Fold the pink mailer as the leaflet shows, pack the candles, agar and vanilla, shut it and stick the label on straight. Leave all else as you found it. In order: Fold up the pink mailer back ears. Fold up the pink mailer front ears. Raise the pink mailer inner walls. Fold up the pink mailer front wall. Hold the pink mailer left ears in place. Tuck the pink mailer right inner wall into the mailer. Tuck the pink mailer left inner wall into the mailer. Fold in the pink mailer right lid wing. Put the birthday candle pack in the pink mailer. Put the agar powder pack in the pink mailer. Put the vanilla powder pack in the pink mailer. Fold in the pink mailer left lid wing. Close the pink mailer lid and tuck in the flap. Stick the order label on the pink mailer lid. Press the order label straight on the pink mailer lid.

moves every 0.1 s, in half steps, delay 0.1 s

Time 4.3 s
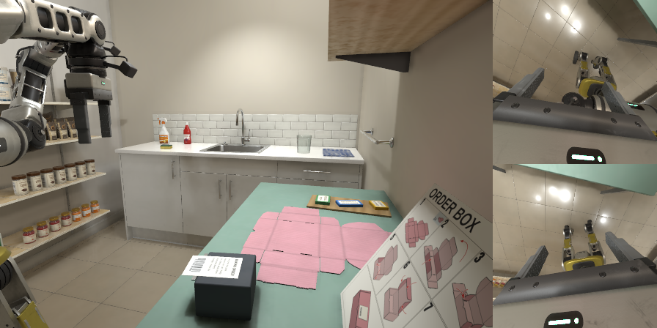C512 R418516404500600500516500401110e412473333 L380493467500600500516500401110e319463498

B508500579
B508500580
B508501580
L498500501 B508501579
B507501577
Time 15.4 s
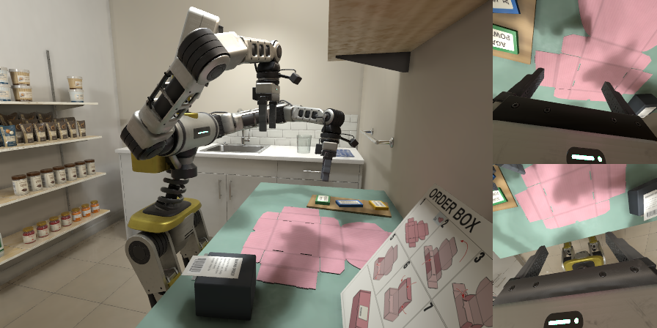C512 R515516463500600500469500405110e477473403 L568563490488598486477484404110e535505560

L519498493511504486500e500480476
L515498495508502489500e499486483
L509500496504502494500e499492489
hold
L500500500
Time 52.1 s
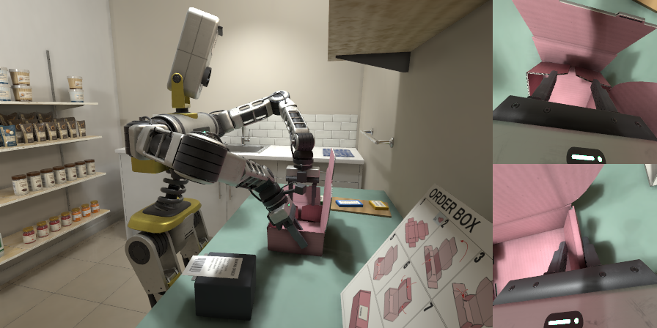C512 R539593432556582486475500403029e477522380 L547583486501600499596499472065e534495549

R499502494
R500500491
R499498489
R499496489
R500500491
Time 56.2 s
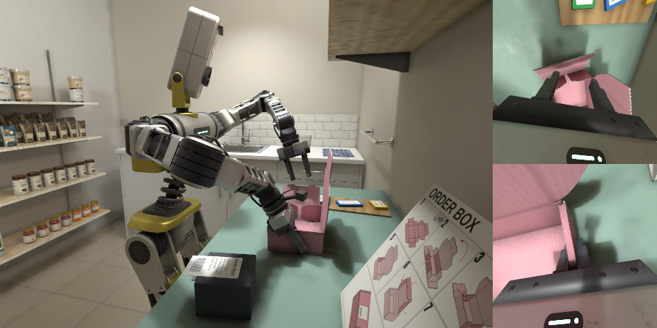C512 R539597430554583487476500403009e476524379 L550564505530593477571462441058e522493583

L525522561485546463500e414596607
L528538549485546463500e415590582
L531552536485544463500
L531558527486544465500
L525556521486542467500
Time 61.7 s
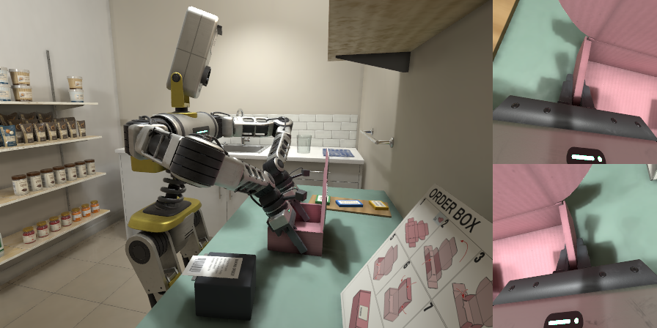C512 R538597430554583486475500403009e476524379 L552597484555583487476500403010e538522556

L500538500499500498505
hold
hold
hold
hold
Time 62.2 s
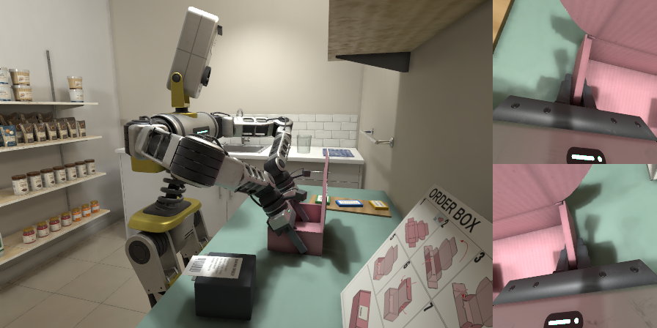C512 R538597430554583486475500403009e476524379 L552597484552584486475499403014e538522556

L504530500500498491500
L504516500
L504504500500498491494
L504500500
hold
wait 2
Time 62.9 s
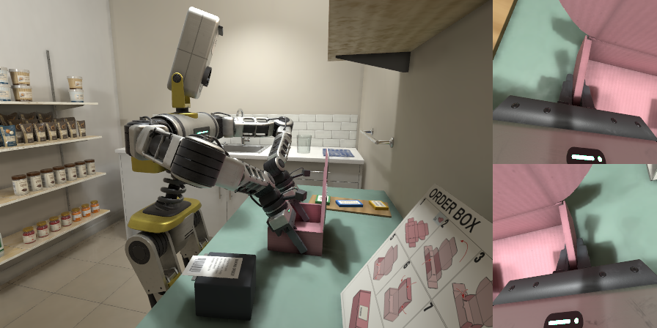C512 R538596430554583486475500403009e476524379 L552597484553583487476500403010e538521556

hold
R504498503501500497525 L502504499498500496495
R503486505 L502504499498500496495
R499456507 L502504499498498496495
R492430506
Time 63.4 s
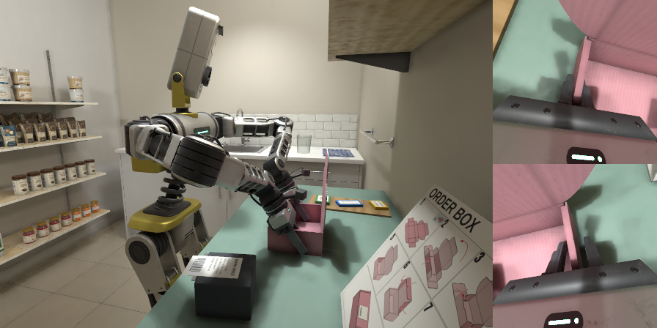C512 R539595430555582486475500403034e476523379 L552597484554583486476500403009e538521556

R490418502
R489422501
R489436496 L501504497498500496500
R489452490
R487468477
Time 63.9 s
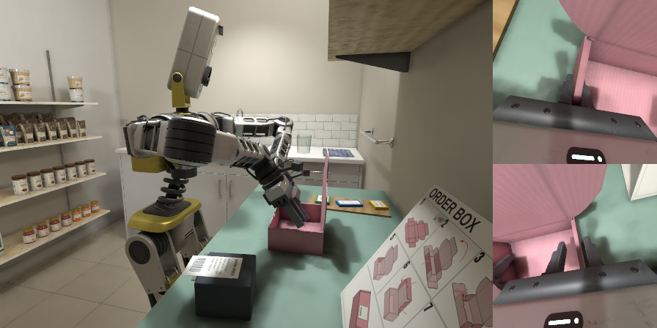C512 R536576431556582486475501403034e472513377 L552597485554583486476500403009e538521556

R485480467501502502500
R482488462510510506500e458488478
R479490461522522514500
R479492461532534520500
R480494463539542526500
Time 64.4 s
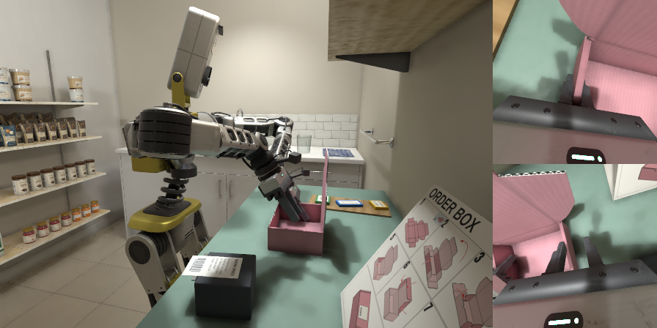C512 R531570423550586489467507406034e462510371 L552597484554583486476500403009e538521556

R485492463541546527500
R492492464543546526475
R504492467543544526500
R518494472541544527500
R528494480542544529500
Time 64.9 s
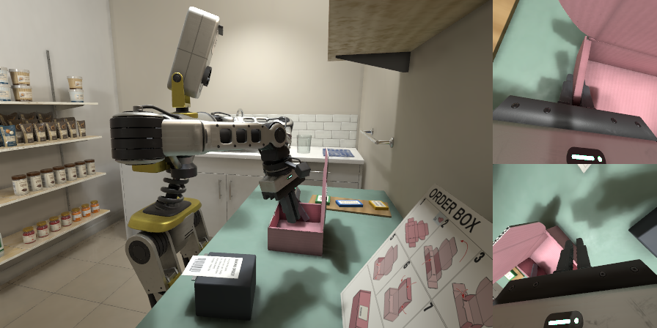C512 R528567413527596509429526434008e454511367 L552597484554583486476500403009e538521556

R535494486542544529500
R539494488541546527500
R540494490541546525500
R540494492542544524500 L502504499
R540494492543544526500
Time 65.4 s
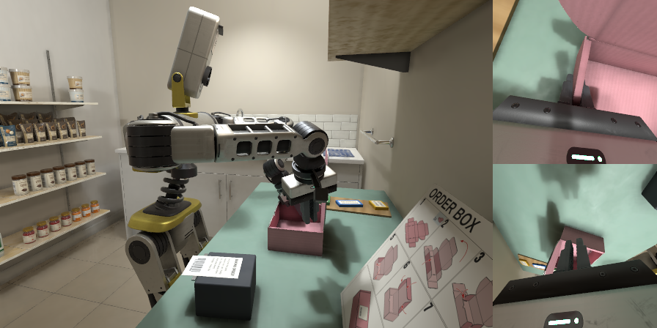C512 R537565409513591538404521481008e460515370 L552597484554583486476500403009e538521556

R543494493541546527500
R546494498539542526500
R544498508527530516500
R539504517515516508500e531504519
R532506529
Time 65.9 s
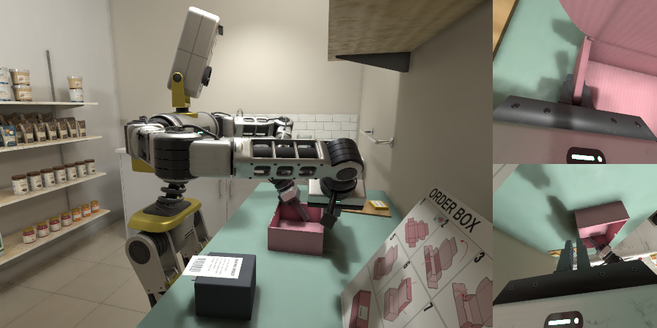C512 R549564408514575564402499522008e469520374 L552597484554583486476500403009e538521556

R519508535502502499500
R491508533504500498500
R465504525505500497505
R455502521508500498500
R457502522510500498511
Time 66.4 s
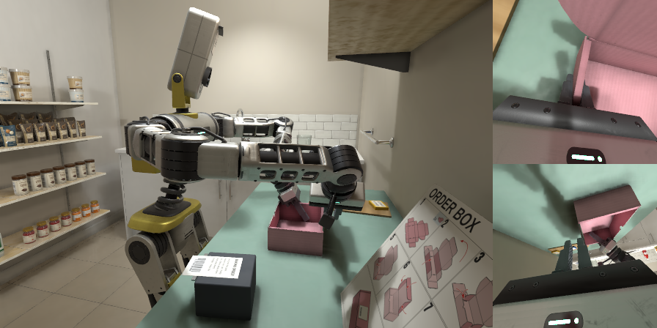C512 R550565416515572567403497525013e470521374 L552597484554583486476500403009e538521556

R471502527512500497500
R486502531514500498521
R504504536514500498500
R516504539514500498508
R522504541514500496500
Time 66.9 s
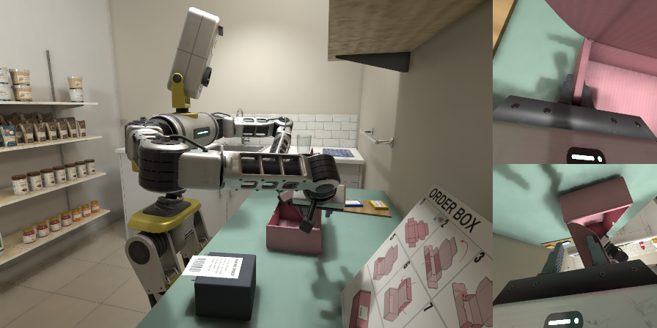C512 R544566423518564575403497525044e463524371 L552596484554583485475499403009e538521557

R524504542514500496500
R526504541
R528504540503500501488
R529504533500496500500
R529504524500494500481
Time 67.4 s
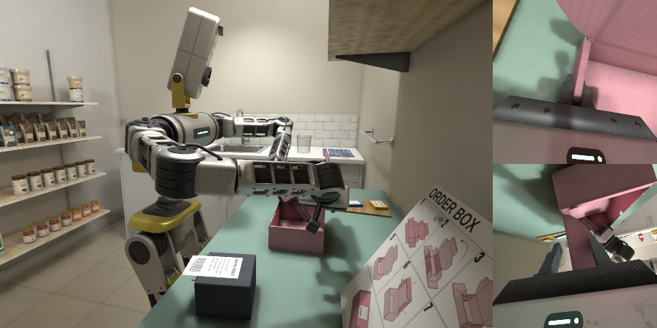C512 R550567433518557580403497524041e469528375 L552597485554583487477499403009e538522556

R522504514502492499500
R514504507502492499490
R502502504500494500487
R493500503499498498488
L500504496
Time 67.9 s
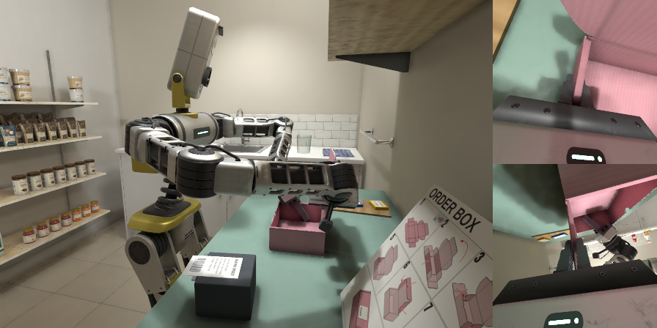C512 R554567437513557581402497518008e476529380 L552597485554583487477500403009e538521556

R496502500
Re502490499
hold
hold
hold
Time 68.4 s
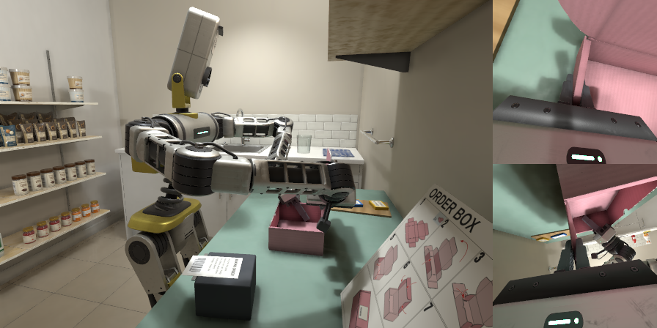C512 R553567437514557581402498518007e475528379 L552597485554583487476500403009e538521556

L501496497498500496525
L501484497
Re500498500 L496454497e500470500
L491430500
R500500500 L489418501
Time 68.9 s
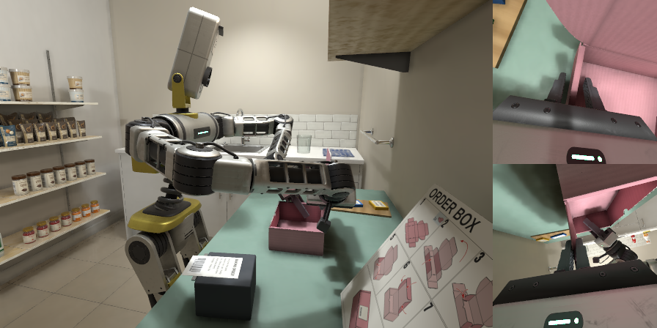C512 R553567437513557581402498518007e475527379 L552590484555582486476500403034e538519556

L489420510
L496432539
L506448574500498500500
L517472601503496505500
L532492609503494512540
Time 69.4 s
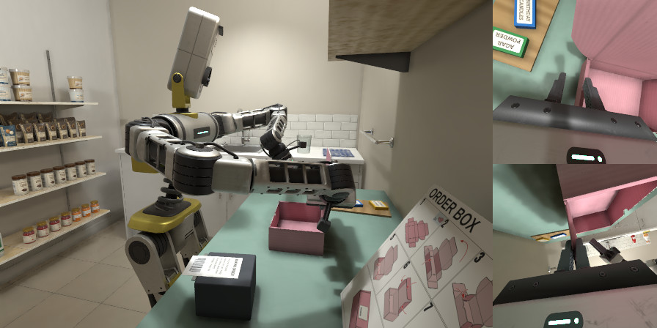C512 R553567437513557581402498518007e475527379 L551572495555582486477499403034e533508568

L557504597505492520540
L580506580506490526540
L596504558505488529500e492494511
L606502545505488529500e510490484
L608502531504488527500
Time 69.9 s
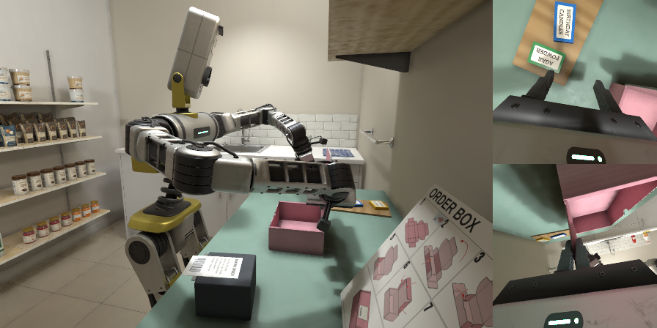C512 R553567437513557581402498518007e475527379 L571573517537593494486499401076e524508587

L604502519503488525500
L596500512502490523500
L587500510503490521500
L574502507502492519500
L544512504
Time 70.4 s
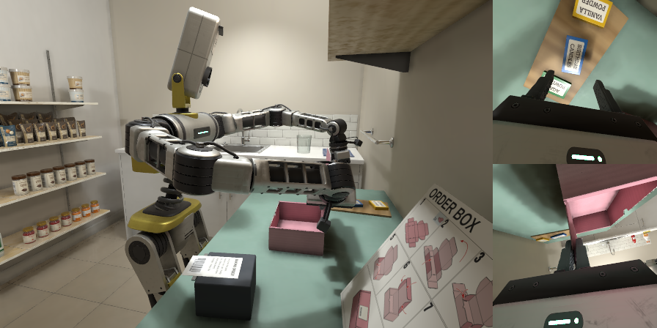C512 R553567437513557581402498518007e475527379 L597573522515599499496499400076e533509571

L513518500
L501514502502500499500
hold
hold
hold
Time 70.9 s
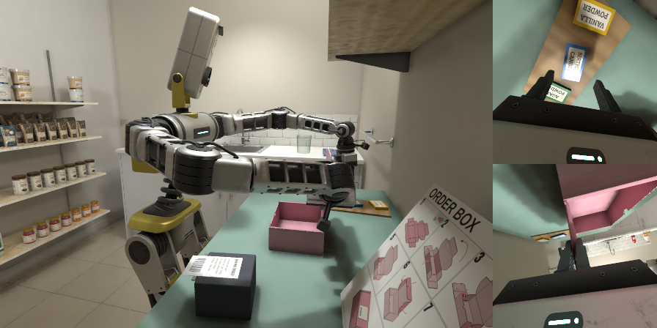C512 R553567437513557581402498518007e475527379 L600576522512599499497500400076e535512564

L505532502
L511566504
L511582504
L510576502
L506558499
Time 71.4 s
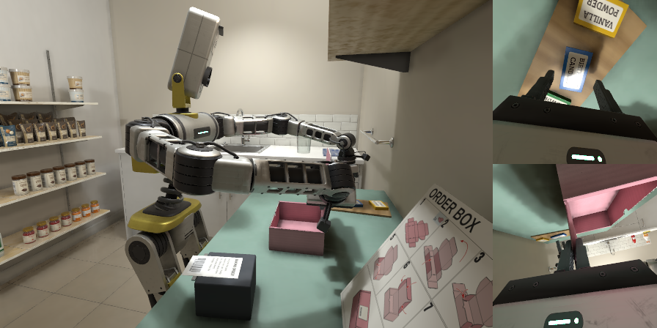C512 R553567437513557581402498518007e475527379 L602589523512599500497500400076e536517562

L504540498
L502522499
hold
L500502500
L500502500500500500460
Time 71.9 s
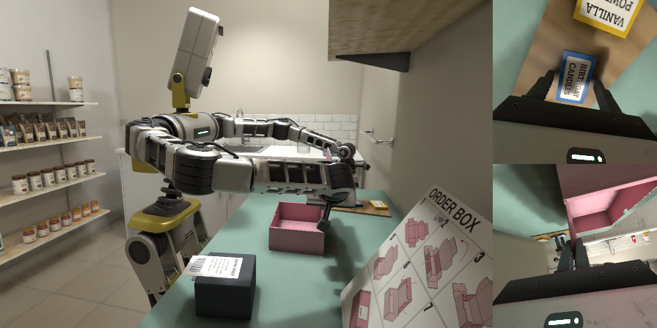C512 R553567437513557581402498518007e475527379 L603597523512599499497500400076e537523559

L500500500500500500460
L500500500500500500460
L500500500500500500490
L500500500500500500490
L500498500500500500490
L500494500
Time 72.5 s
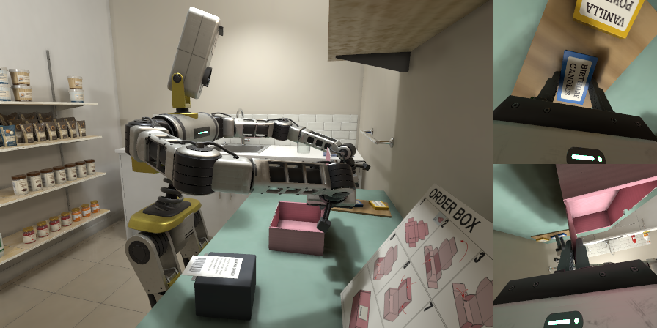C512 R553567437513557581402498518007e475527379 L603597523512599499497500400053e537523559

L498472501
L496454502
L498462501
hold
hold
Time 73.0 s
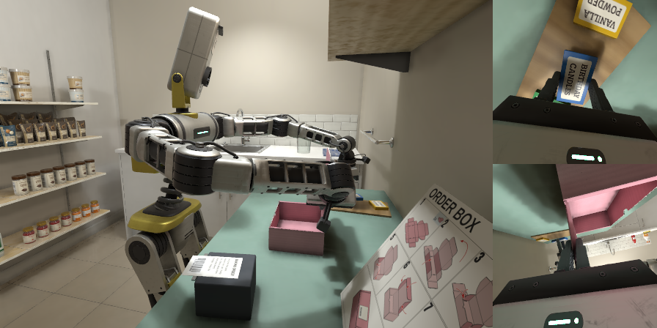C512 R553567437513557581402498518007e475527379 L602590523512599499497500400053e537519561

hold
L477450498e490464527
L449406495e482438551
L414414492500504500500e472440566
L388452489501506502500e468464568
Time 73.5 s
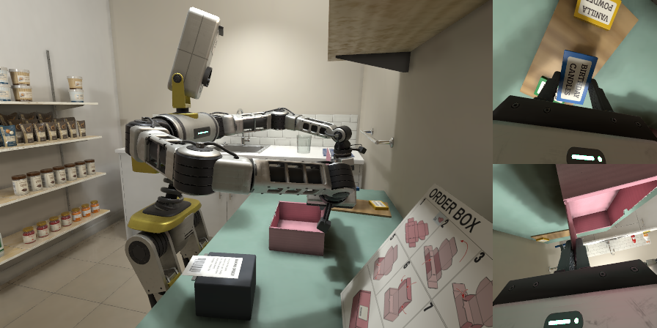C512 R553567437513557581402498518007e475527379 L595577522513599499497500400053e535513566

L376480486501508502500e466480565
L373494479499510503500
L373500465499510503500
L379500449501508502500
L394500426501508502500
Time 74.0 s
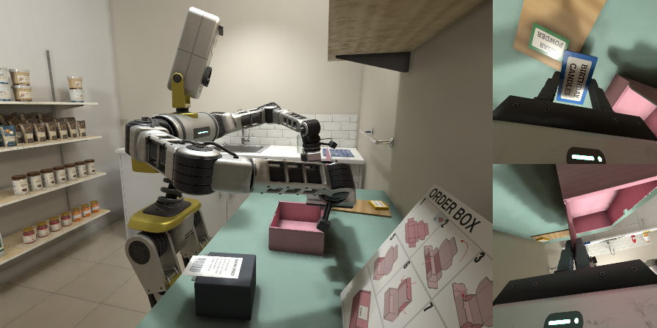C512 R553567437513557581402498518007e475527379 L563573516512599499488500401053e527507581

L415500405498510501500e529480435
L440500387498510501500e538482407
L461500377500508500500e539490386
L472500371501508502500e532496376
L473500369498508501500e520498373
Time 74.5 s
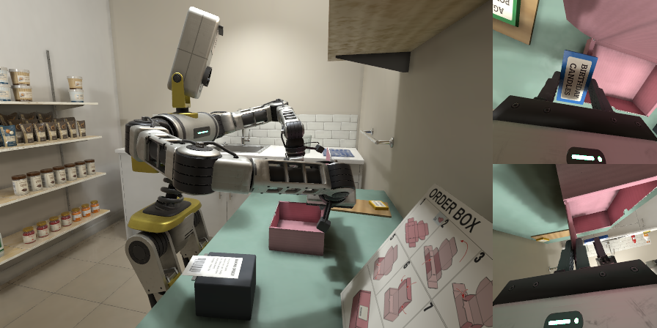C512 R553567437513557581402498518007e475527379 L545573488512599498481501402053e534503562

L472500371497506499500
L473504373497504499500
L476524385
L482550400
L490588441
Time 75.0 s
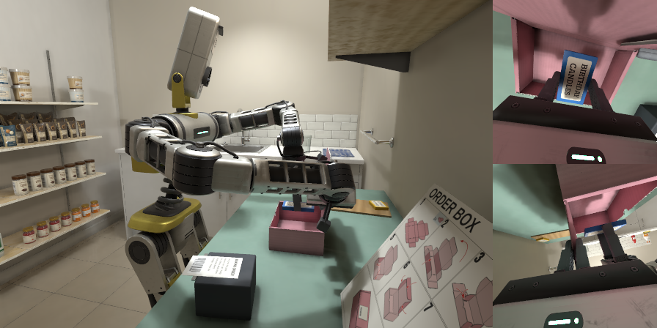C512 R553567437513557581402498518007e475527379 L538577455511599498477500403053e536505529

L497610479
L502590499
L502550504
L501522502
L501512502
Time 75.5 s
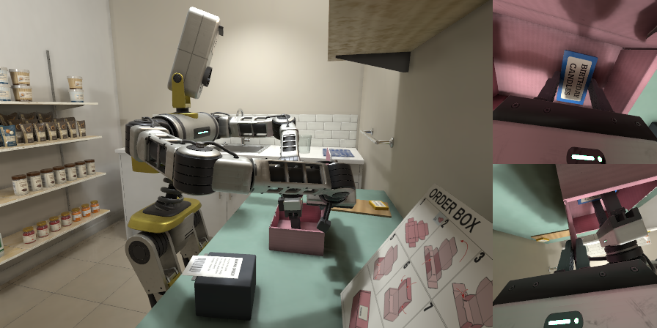C512 R553567437513557581402498518007e475527379 L537597450512599497477500403053e535518519

hold
L501502502500500500515
hold
hold
hold
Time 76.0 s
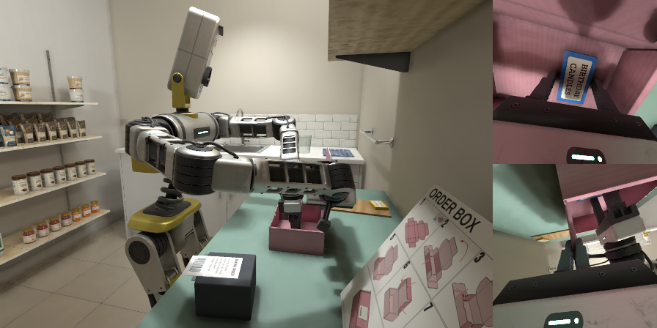C512 R553567437513557581402498518007e475527379 L537598450512599497477500403068e535519519

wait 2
L499446512
L498394529
L499384558e508424565
L501408586501496502500e506434588
L514440609502472504500
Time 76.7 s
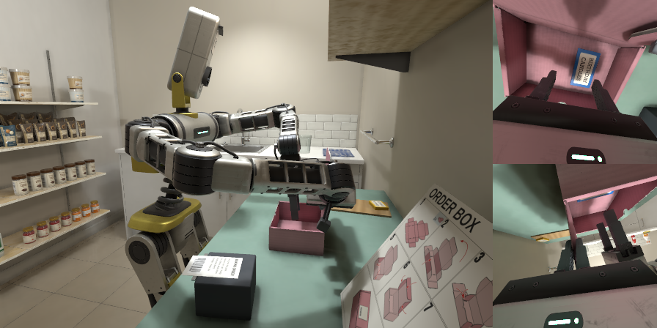C512 R553567437513557581402498518007e475527379 L537578459512599496477499403068e536508528

L523472624501448506510
L531492631501436506500
L534500632501432506500
L536502631501432506500e474502614
L539504630501434506500e466502607
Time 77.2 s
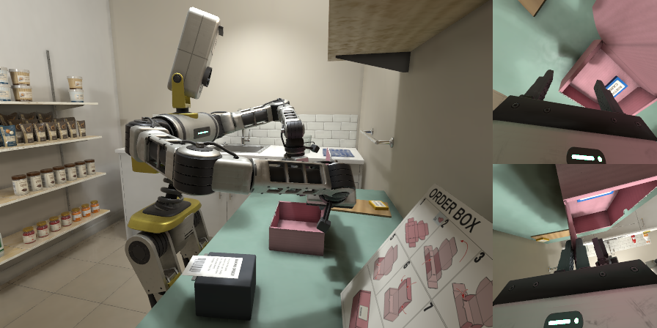C512 R553567437513557581402498518007e475527379 L544573492508600501527499404078e535503558

L556502617498434505500
L574502604497434504500
L589502595497434504500
L598502586497436504500
L603500582497436504500
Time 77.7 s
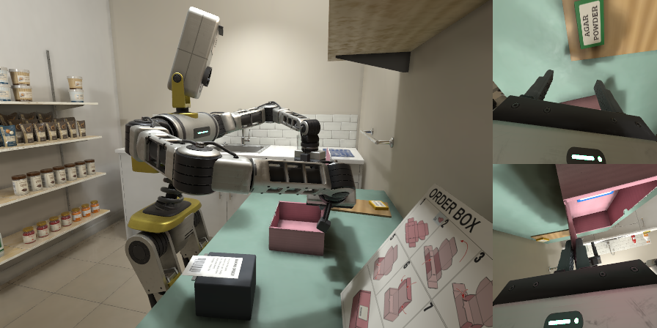C512 R553567437513557581402498518007e475527379 L563573521502600501578499438078e527506581

L599500573497438504500
L562510546498462501500
L522518514500488500500
L502512499
hold
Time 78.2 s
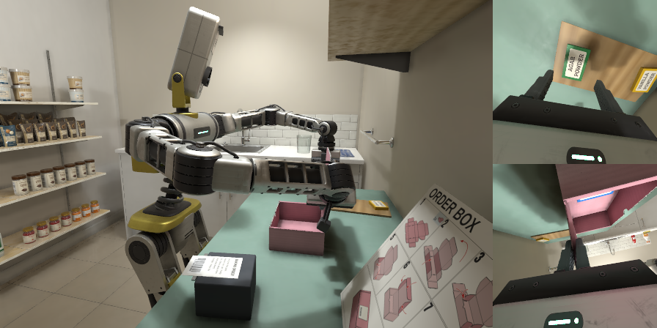C512 R553567437513557581402498518007e475527379 L579576534499600500595501469078e527509582

L499500498
hold
L500506500
L501532502e503504496
L502564504
L502578504
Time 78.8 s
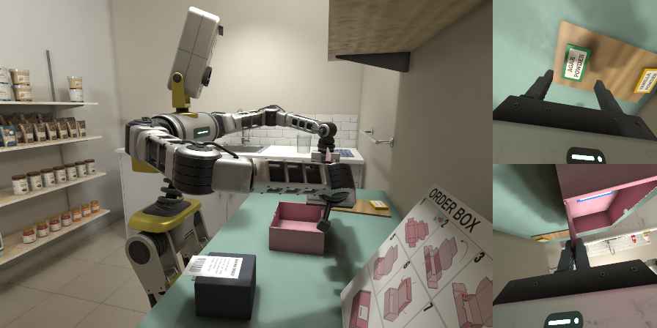C512 R553567437513557581402498518007e475527379 L579579534499600500595500469078e527510581

L501576502
L500558500
L500540500
L502522499
L500510500
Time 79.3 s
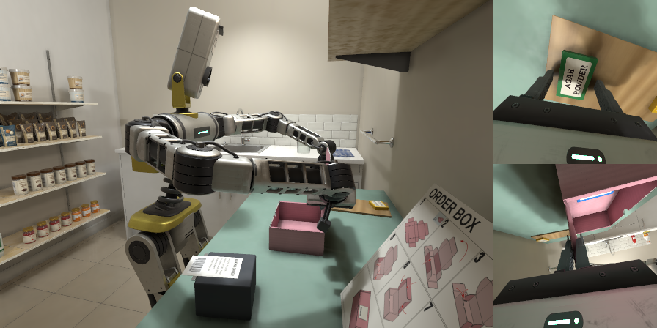C512 R553567437513557581402498518007e475527379 L580596534499600500595501469078e529516579

hold
hold
L500498500500500500460
L500498500500500500460
L500500500500500500460
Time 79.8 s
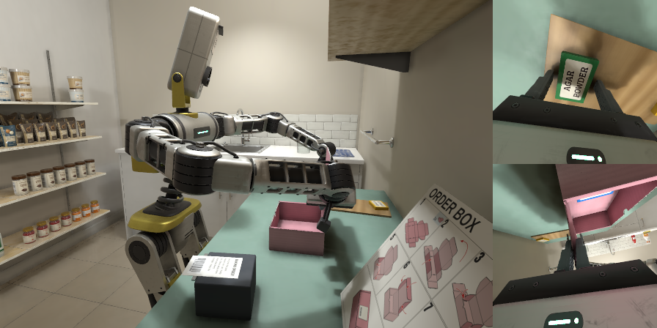C512 R553567437513557581402498518007e475527379 L580597534499600500595501469064e530517579

L500500500499500498490
L500500500500500500490
L500500500500500500490
L500496500
L500472500
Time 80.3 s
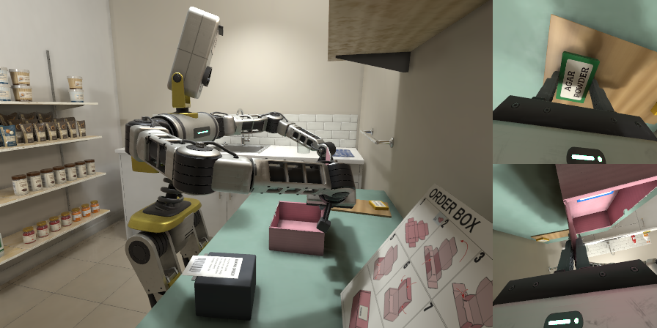C512 R553567437513557581402498518007e475527379 L580597534499600500595500469056e529517579

L500452500
L500464500
L500486500
hold
hold
